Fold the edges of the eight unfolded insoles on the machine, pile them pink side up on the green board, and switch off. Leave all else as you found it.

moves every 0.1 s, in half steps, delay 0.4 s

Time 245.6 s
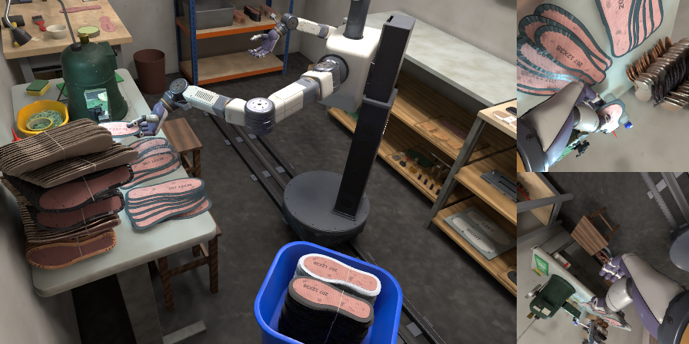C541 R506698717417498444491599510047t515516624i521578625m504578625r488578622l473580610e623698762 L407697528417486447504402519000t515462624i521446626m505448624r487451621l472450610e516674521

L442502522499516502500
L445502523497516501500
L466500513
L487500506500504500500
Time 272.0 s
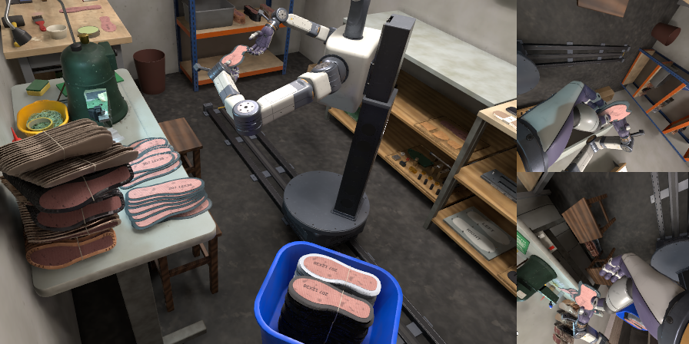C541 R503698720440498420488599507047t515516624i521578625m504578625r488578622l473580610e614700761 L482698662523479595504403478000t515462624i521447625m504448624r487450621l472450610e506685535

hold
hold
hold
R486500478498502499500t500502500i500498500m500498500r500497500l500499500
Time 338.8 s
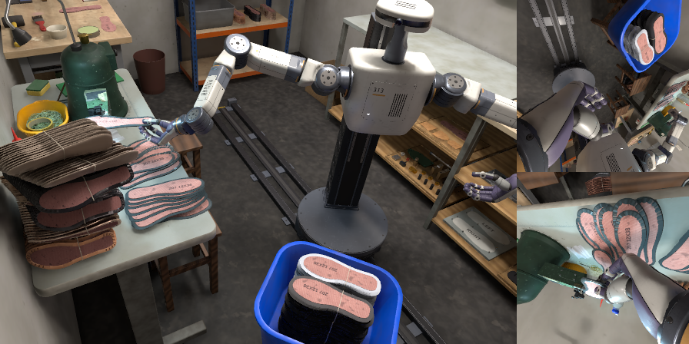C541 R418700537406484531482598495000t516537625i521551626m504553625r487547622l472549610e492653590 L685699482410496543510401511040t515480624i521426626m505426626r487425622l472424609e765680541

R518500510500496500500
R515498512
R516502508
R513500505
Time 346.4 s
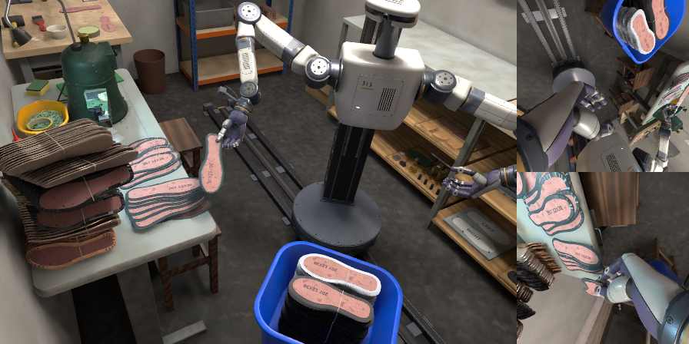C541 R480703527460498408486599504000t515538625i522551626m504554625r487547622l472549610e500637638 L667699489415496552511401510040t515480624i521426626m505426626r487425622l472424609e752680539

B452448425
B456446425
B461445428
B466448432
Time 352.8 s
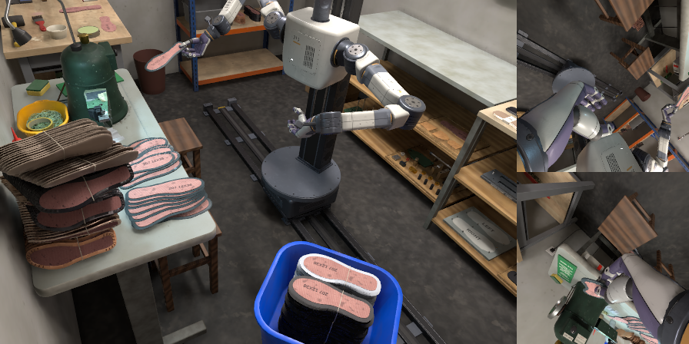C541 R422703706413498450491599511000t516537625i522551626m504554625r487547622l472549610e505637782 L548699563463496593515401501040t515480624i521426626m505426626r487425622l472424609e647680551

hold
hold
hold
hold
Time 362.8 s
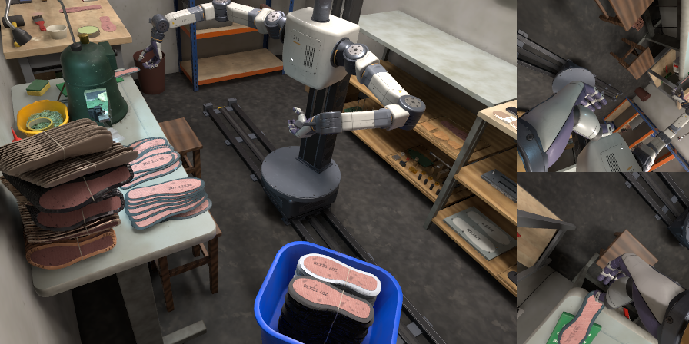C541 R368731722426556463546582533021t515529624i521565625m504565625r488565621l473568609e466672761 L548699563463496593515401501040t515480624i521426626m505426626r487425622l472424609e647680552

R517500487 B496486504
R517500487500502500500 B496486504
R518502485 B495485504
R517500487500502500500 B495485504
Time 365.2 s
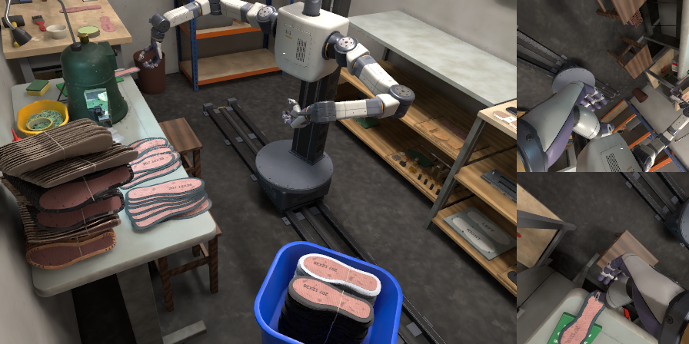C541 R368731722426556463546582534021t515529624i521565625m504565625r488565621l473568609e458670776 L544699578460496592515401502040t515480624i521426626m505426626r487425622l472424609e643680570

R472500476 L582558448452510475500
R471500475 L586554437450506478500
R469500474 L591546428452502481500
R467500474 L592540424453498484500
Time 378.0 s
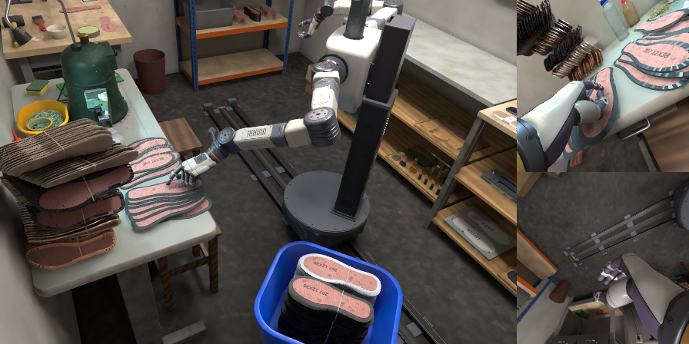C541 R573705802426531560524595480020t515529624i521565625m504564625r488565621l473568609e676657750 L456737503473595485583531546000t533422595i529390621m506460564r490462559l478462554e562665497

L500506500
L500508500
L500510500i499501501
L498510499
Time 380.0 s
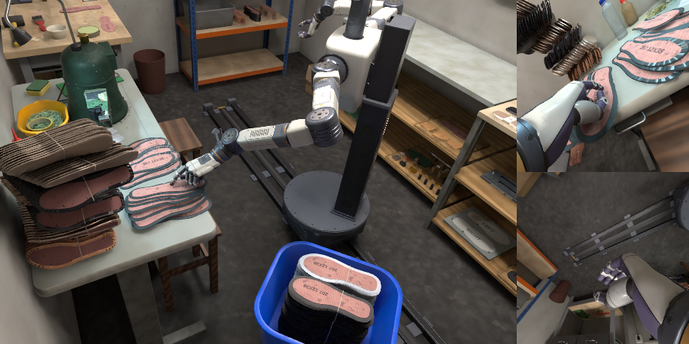C541 R574705802426531560524595480020t515529624i521565625m504564625r488565621l473568609e676657750 L460738506473595485583531546000t533422595i529390621m506460564r490462559l478462554e565665497

L523500512e534538499
L512494508e522520499
L505480504e513504500
L503458503
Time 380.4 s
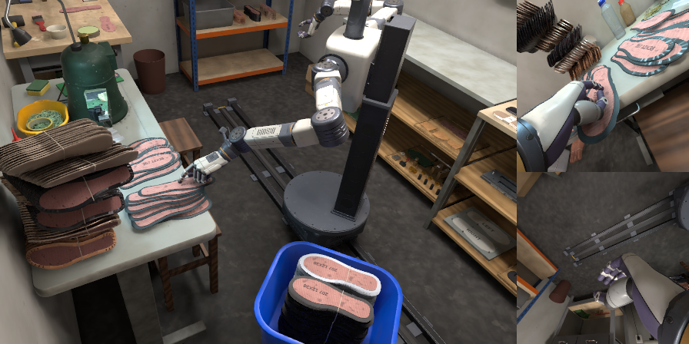C541 R573705802426531560524595480020t515529624i521565625m504564625r488565621l473568609e676657750 L467739509473595485583531546000t533422595i529390621m506460564r490462559l478462554e571667497

L511440506i500501500
L523426512i500498499
L525436513i501497499e533488503
L516462510
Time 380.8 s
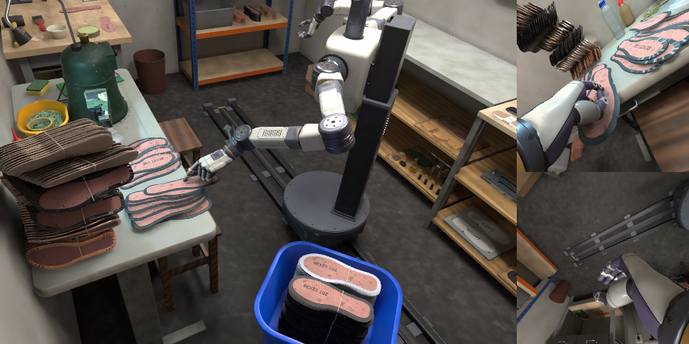C541 R573705802426531560524595480020t515529624i521565625m504564625r488565621l473568609e676657750 L469736510473595485583531546000t533422595i528393623m506460564r490462559l478462554e575669496

hold
Li500499500
hold
hold
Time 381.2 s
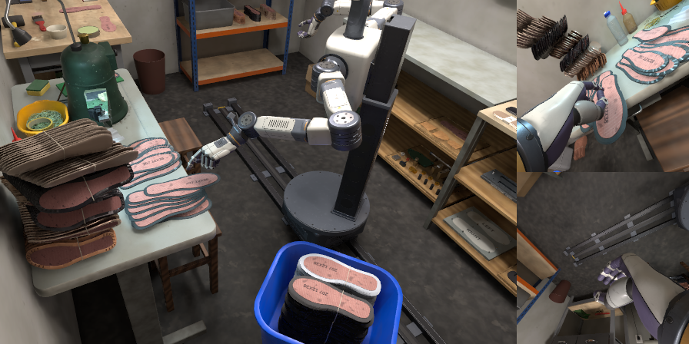C541 R574705802426531560524595480020t515529624i521565625m504564625r488565621l473568609e676657750 L473724512473595485583531546000t533422595i528392622m506460564r490462559l478462554e580666497

hold
hold
hold
hold
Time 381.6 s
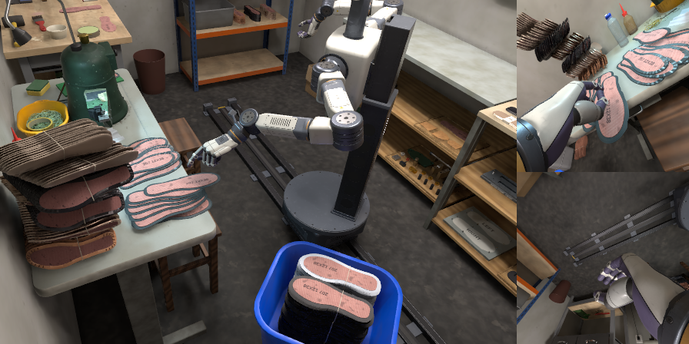C541 R573705802426531560524595480020t515529624i521565625m504564625r488565621l473568609e676657750 L473723513473595485583531546000t533422595i529390622m506460564r490462559l478462554e581666497

Lt500504505i499501500m500501502
Lt498521519i497502501m500503516r500503509l500501502
Lt492554531i494503502m499481548r499496539l502504521
Lt487579523i494503502m499451556r498467560l499486547
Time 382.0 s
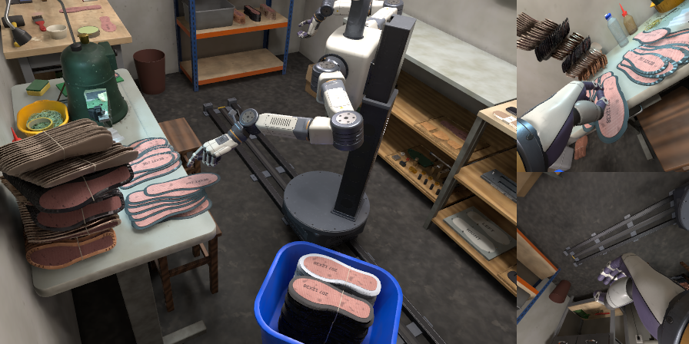C541 R573705802426531560524595480020t515529624i521565625m504564625r488565621l473568609e676657750 L473723513473595485583531546000t533422595i529390622m506460564r490462559l478462554e581666497

Lt486566510i495503502m499439541r497430549l493448549
Lt489540497m499458514r498435522l493434525
Lm500478500l496449500
Lm500488499r500488498l500480494
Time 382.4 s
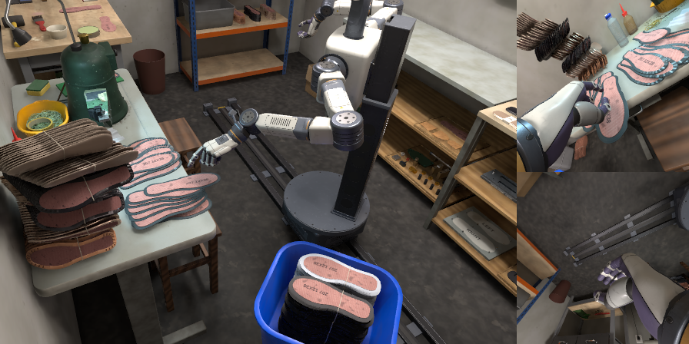C541 R573705802426531560524595480020t515529624i521565625m504564625r488565621l473568609e676657750 L473723513473595485583531546003t531444615i526391623m505462586r491467573l479465560e581666497

Ll500494497
L501500503502498501500t499495501i500503501m500504500r500503500
L497494539522486499500t499483502i500512501m500511500r500512500l500505503
L491488586549470498500t500484501m500511500r500512500l500509505
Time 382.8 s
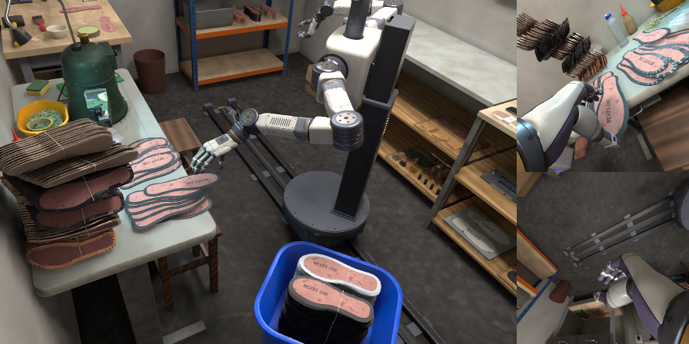C541 R573705802426531560524595480020t515529624i521565625m504564625r488565621l473568609e676657750 L473723513473595485583531546096t516511623i521396625m504399626r487395622l472401605e581666497

L491490618565454495500t500488500i500509499m500511500r500511500l500505503e428528500
L498502626568444492500t500491499i500508499m500512499r500512500l500509503e416528503
L507514621565438489500t500487500i500510500m500512500r500512500l500510502e413518506
L517522610560432487500t500488500i500512500m500512500r500512500l500512501e414506510
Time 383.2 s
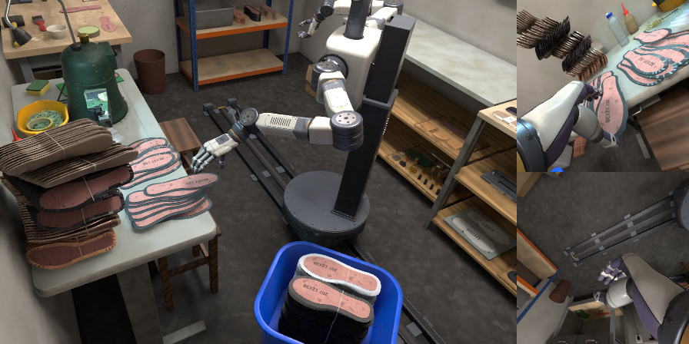C541 R574705802426531560524595480020t515529624i521565625m504564625r488565621l473568609e676657750 L473722518474596493580526553082t515501625i521405627m504403626r487402622l472401605e577668496

L523530597553426487500t500496500i500511500m500510500r500510500l500508499e414502517
L531536583546422489500t500498500i500505500m500505500r500505500
L535540565537418490500t500498500i500503500m500503500r500504500l500502499
L539542547530414492500t500501500m499500500l500502500
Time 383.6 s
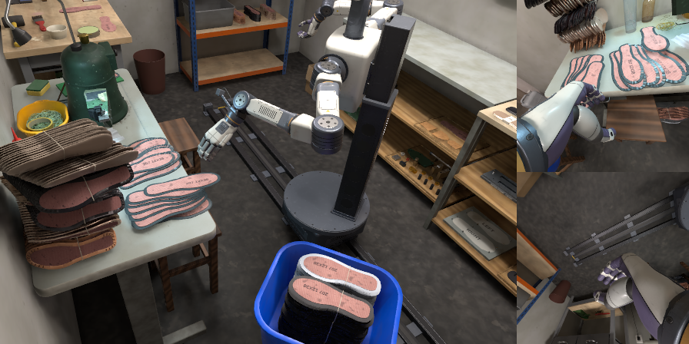C541 R573705802426531560524595480020t515529624i521565625m504564625r488565621l473568609e676657750 L473723543474593527553490584054t515486624i521417626m504417625r488417622l473416611e561672498

L539542528523412495500t500497500i500504500m500502500
L538542513517410500500t500499500i500501500m500501500
L535538495511408506500t500494499i500503499m500502499
L533536480505408510500t500499500i500499500m500499500
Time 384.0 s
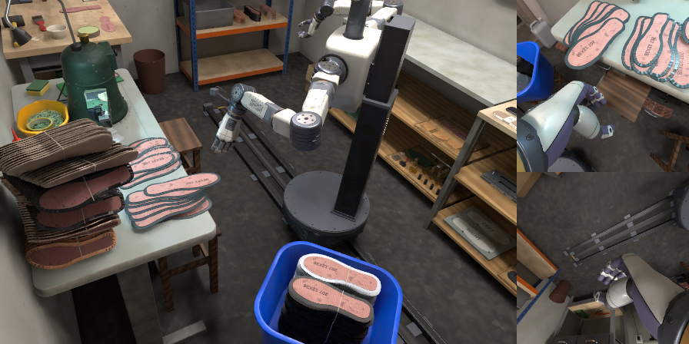C541 R573705802426531560524595480020t515529624i521565625m504564625r488565621l473568609e676657750 L478729558464585538508463592043t515483624i521424626m504425625r488424622l473422609e550671500

L527530465498410518500m500499500
L521524452493412525500
L516516442489414532500t500501500
L509510438486418540500
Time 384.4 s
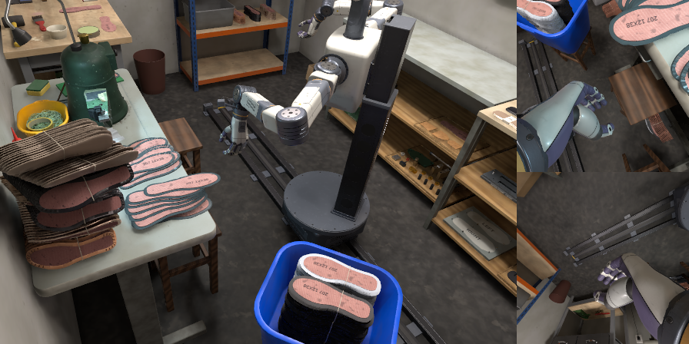C541 R573705802426531560524595480020t515529624i521565625m504564625r488565621l473568609e676657750 L485737561445581520455452575039t515480624i521427625m504426625r488426622l473423609e540670504

L502504433484422547500m500501500
L495498430482428553500
L486490430481434561500
L479484433481440567500
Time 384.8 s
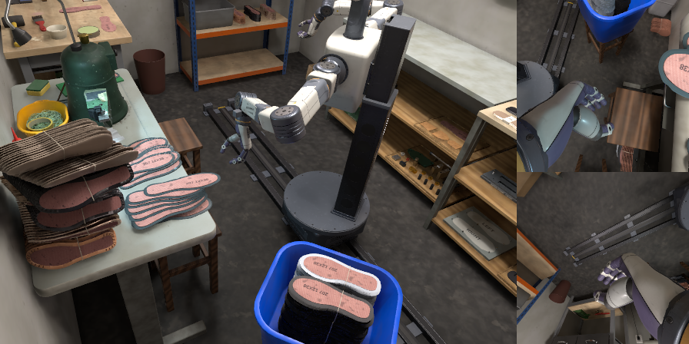C541 R573705802426531560524595480020t515529624i521565625m504564625r488565621l473568609e676657750 L489741548432568473427441535040t515480624i521426626m504425625r488426622l473423609e537670505

L470480439483448573500
L464478445484456575500
L473484463488472557500
L487492483495488528500
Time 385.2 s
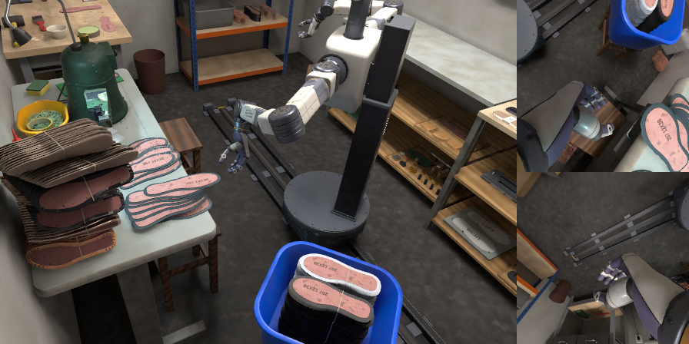C541 R573705802426531560524595480020t515529624i521565625m504564625r488565621l473568609e676657750 L487739533435536433444418512040t515481624i521426626m504426625r488426622l473423609e536670506

hold
hold
hold
hold
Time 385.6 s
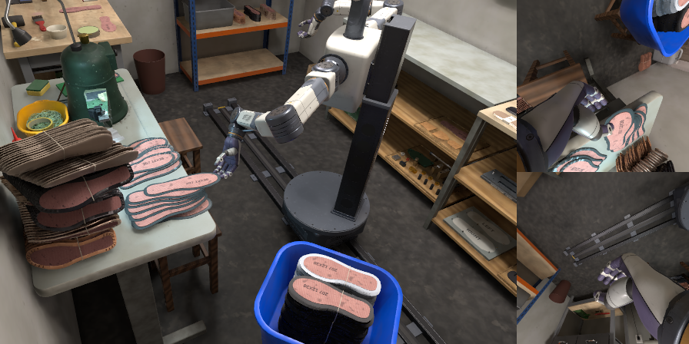C541 R573705802426531560524595480020t515529624i521565625m504564625r488565621l473568609e676657750 L482735523446504416479403509039t515481624i521426626m504426625r488426622l473423609e535670507

hold
hold
hold
hold
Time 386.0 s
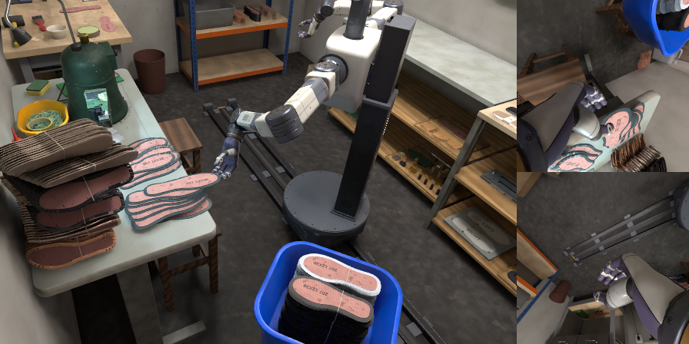C541 R574705802426531560524595480020t515529624i521565625m504564625r488565621l473568609e676657750 L482734523446502416481402510039t515481624i521426626m504426625r488426622l473423609e535670507

hold
L489502482500498500500t500495500i500506500m500504500r500505500l500505500
L478502465
L474502459t500495500i500506500m500505500r500506500l500505500
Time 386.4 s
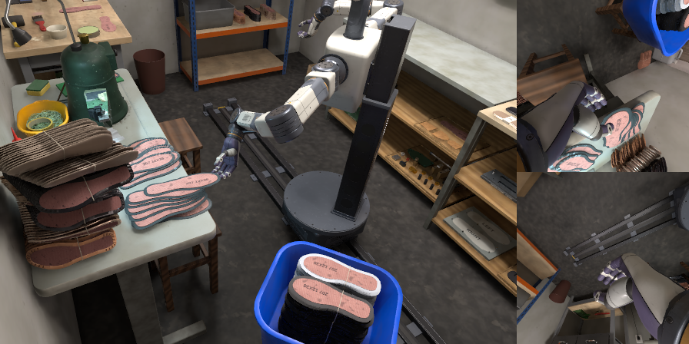C541 R574705802426531560524595480020t515529624i521565625m504564625r488565621l473568609e676657750 L482734523446502416481402510039t515481624i521426626m504426625r488426622l473423609e535670507

L478502465t500496500i500506500m500504500r500506500l500505500
L481502470t500496500i500506500m500504500r500506500l500505500
L484500473t500496500i500506500m500505500r500506500l500505500
L489500483t500496500i500506500m500504500r500506500l500505500
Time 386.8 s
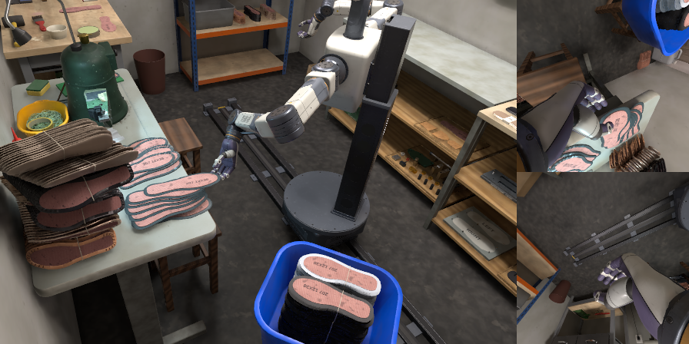C541 R573705802426531560524595480020t515529624i521565625m504564625r488565621l473568609e676657750 L480735519447502415481402510032t515477624i521431626m504429625r488429622l473427609e536670506

Lt500496500i500506500m500505500r500506500l500505500
Lt500496500i500506500m500505500r500506500l500505500
Lt500495500i500506500m500505500r500506500l500505500
Lt500495500i500507499m500505500r500506500l500505500
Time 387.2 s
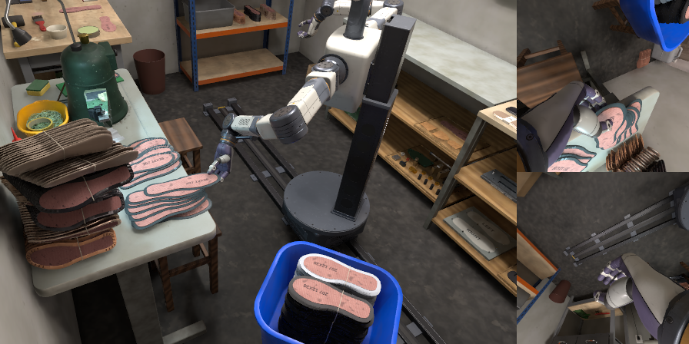C541 R573705802426531560524595480020t515529624i521565625m504564625r488565621l473568609e676657750 L476735512447502415481402510020t515472624i521438626m504435625r488437622l472434609e538669505

Lt500495500m500505500r500505500l500505500
Lt500495500m500505500l500505500
Lt500500499i500501500m500505500l500505500
Lt500497499m500500499r500504499l500506500
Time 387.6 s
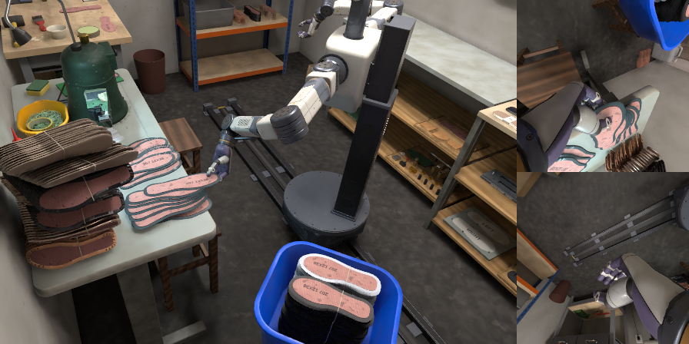C541 R574705802426531560524595480020t515529624i521565625m504564625r488565621l473568609e676657750 L476735512447502415481402510010t515468624i521445626m504441625r488444622l472439609e538669505

Lt500492497i500505498m500500499
Lt501486496i500507497m500500499
Lt501485495i500508497m500502499
Li499508497r501503499
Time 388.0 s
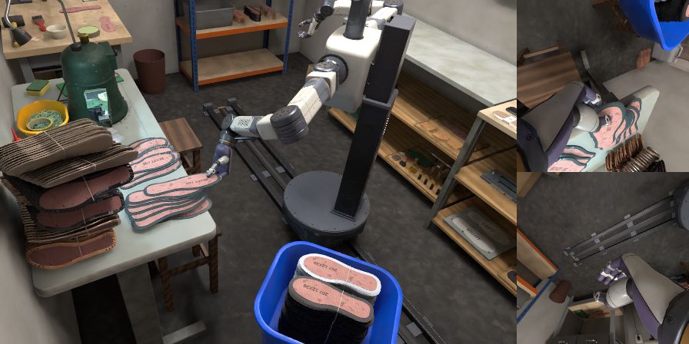C541 R574705802426531560524595480020t515529624i521565625m504564625r488565621l473568609e676657750 L476735512447502415481402510003t515465625i521448626m504448625r487449622l472447609e538669505

Lt501487496
L499490502
L499468508
L496446518
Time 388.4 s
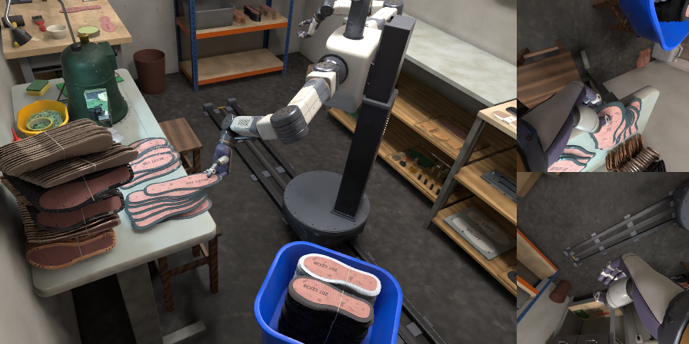C541 R574705802426531560524595480020t515529624i521565625m504564625r488565621l473568609e676657750 L476735512447502415481402510000t515463624i522448626m504448624r487450622l472450609e538669505

L491430526
L482424534
L470420538500500500500
L456426540
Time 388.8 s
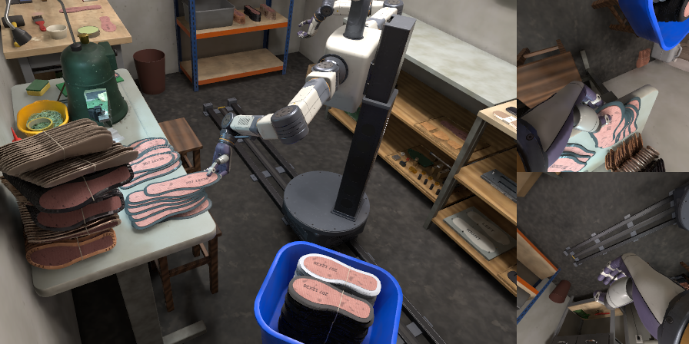C541 R573705802426531560524595480020t515529624i521565625m504564625r488565621l473568609e676657750 L475732513447502415481402509000t515463624i521448626m504448624r488451622l472450609e539669504

L443438537499502502500
L426450536501504504500
L415462532500504506500
L407470529500504506500
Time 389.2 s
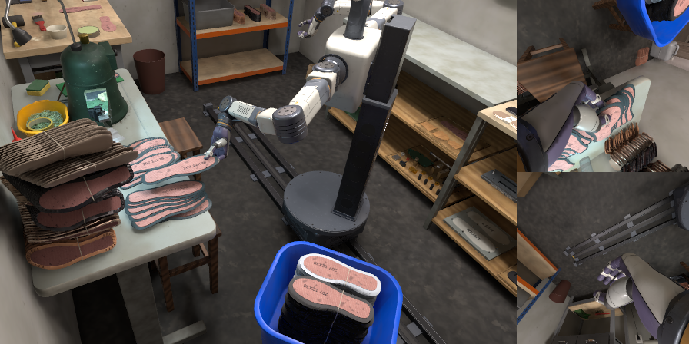C541 R574705802426531560524595480020t515529624i521565625m504564625r488565621l473568609e676657750 L471716520447503415481402509000t515463624i521448626m504448624r488451622l472450609e536669506

L403474528501506504500e441492543
Re498492499 L402474527501506504500e442488545
Re500502500 L403474528500506506500
L403474528500506506500
